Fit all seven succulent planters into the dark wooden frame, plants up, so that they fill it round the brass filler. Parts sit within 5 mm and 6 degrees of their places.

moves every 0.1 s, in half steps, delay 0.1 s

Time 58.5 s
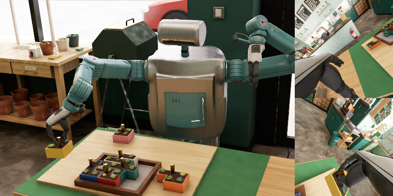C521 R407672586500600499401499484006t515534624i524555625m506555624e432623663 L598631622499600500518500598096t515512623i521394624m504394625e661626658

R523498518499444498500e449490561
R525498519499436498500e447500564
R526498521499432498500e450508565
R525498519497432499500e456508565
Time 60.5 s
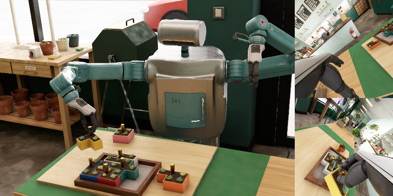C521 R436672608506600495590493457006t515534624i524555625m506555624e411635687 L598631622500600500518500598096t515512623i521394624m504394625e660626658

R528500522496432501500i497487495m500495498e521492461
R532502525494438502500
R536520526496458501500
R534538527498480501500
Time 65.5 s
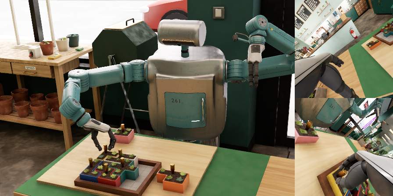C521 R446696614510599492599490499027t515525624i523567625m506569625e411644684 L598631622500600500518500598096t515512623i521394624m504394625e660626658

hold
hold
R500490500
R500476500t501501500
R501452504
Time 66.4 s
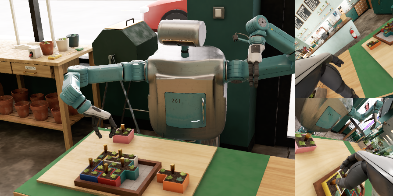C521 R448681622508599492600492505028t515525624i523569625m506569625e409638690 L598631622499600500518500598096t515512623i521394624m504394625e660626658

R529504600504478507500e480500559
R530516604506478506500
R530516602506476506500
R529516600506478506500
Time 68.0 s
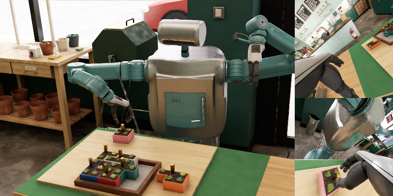C521 R460692665500600500594500533028t515526624i523569625m506569625e403644715 L598631622500600500518500598096t515512623i521394624m504394625e661626658

R500538500
R500524500
R500512500
hold
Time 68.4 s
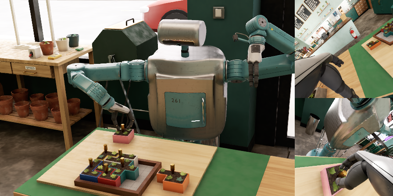C521 R460698665500600501594499533028t515526624i523569625m506568625e404645714 L598631622500600500518500598096t515512623i521394624m504394625e661626658

hold
Rt500502500i500498500m500497500
Rt500504500i500496500m500495500
Ri500496500m500495500
Rt500504500i500495500m500495500
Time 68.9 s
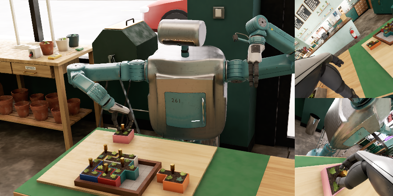C521 R460698665500600500594500533021t515529624i523565625m506564625e404645714 L598631622500600500518500598096t515512623i521394624m504394625e661626658

Rt500504500i500495500m500495500
Ri500495500m500495500
Rt500504500i500495500m500495500
Rt500504500i500495500m500495500
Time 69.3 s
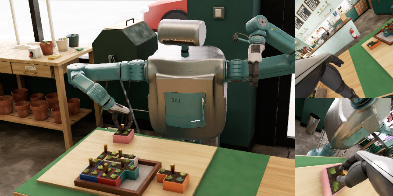C521 R460698665500600500594500533012t516532624i524560625m506559626e404645714 L598631622500600500518500598096t515512623i521394624m504394625e661626658

Rt500499500i500495500m500500499
Ri500495500
Rt500502500i500499500m500498499
Rt500510497i499497498m500494498
Rt501516495i499494497m499491497
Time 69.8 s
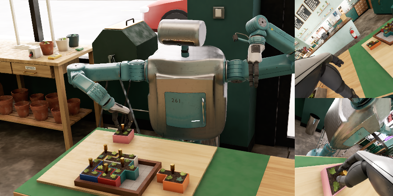C521 R460698665500600500594500533008t516533624i524556625m507558625e404645714 L598631622500600500518500598096t515512623i521394624m504394625e661626658

hold
R500498500i499494498
R500492500m500492497
R500482500
R500464500m500491496
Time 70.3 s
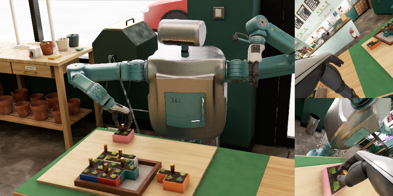C521 R460697665500600500594500533007t516534624i524555625m506558626e404645714 L598631622500600500518500598096t515512623i521394624m504394625e661626658

R502448499t500515496i498494498
R502436499t500516495m499490495
R500432500i498493497m499489495
R500446500t501518493m499488494e499482496
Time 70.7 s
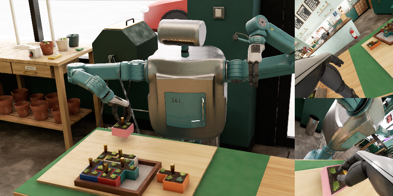C521 R460687665500600500594500533006t516535624i524555625m506558626e404643714 L598631622500600500518500598096t515512623i521394624m504394625e661626658

R501468502i498492497
R501484502
hold
hold
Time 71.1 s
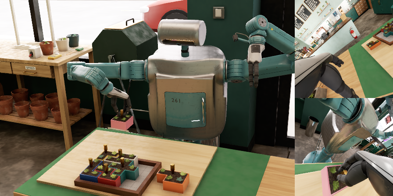C521 R460679666500600500594500533006t516535624i523555625m505557626e404641714 L598631622500600500519500598096t515512623i521394624m504394625e661626659

hold
R505500490500506500500
R509500476500516500500
R515498457498530501500
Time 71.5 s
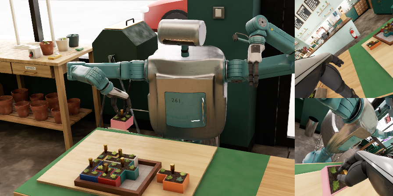C521 R461679664500600501595500530006t516535624i523555625m505557626e404640713 L598631622500600500518500598096t515512623i521394624m504394625e661626659

R522498438498542501500
R530498420498554501500t500518494
R535498408497562499500
R535498404496566499500e509480457
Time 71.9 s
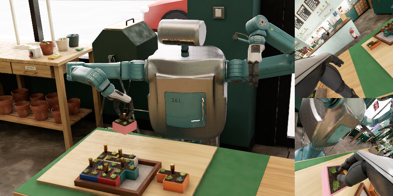C521 R465679652499600500600501502006t516535624i523555625m505557626e404639708 L598631622500600500518500598096t515512623i521394624m504394625e661626659

R535498404496566499500
R535498404496568499500
R537498403495568497500
R537498401495566497500
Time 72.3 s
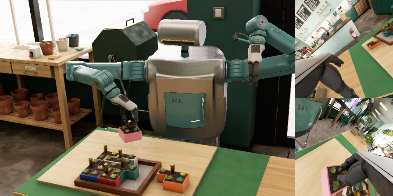C521 R473679631499600499589500455006t516535624i523555625m505557626e407635697 L598631622500600500518500598096t515512623i521394624m504394625e661626658

R537496401495566497500t499518493i499493497m500488494e537464429
R536498406495566497500e543460427
R533498409495562497500
R530498418495546497500
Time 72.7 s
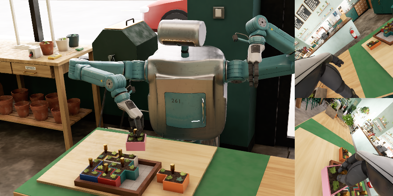C521 R481680610499600497558498418006t516535624i524554625m506557626e415629682 L598631622500600500518500598096t515512623i521394624m504394625e660626658

R525500430496530499500
R518510448498516501500
R513518462
R506518481
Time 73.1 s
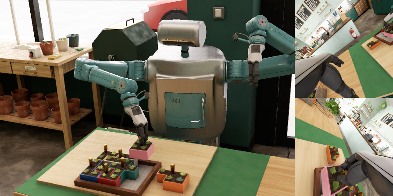C521 R486681594499600496535496407006t516535624i524554625m506557626e425627668 L598631622500600500518500598096t515512623i521394624m504394625e660626658

R502514493
hold
hold
hold
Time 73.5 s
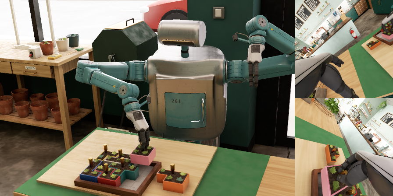C521 R487684593499600495536496407006t516535624i524554625m506557626e425628667 L598631622500600500519500598096t515512623i521394624m504394625e660626658

R500504500500504500500i498495498m500487493
R498512501499506498500
R499516503
R499516503500502500500e500500500
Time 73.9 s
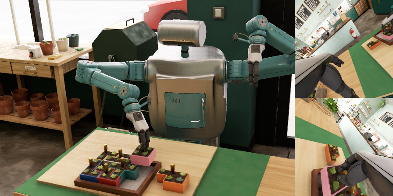C521 R487685593500600495533496406006t516535624i524554625m507558626e425629667 L598631622499600500518500598096t515512623i521394624m504394625e660626658

R497516499
R497514497
R497516497
R495514497
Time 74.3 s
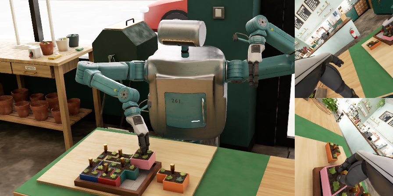C521 R486689593500600495533496406006t516534624i524554625m508558626e425630667 L598631622499600500518500598096t515512623i521394624m504394625e660626658

R497508499
hold
R500498500
hold
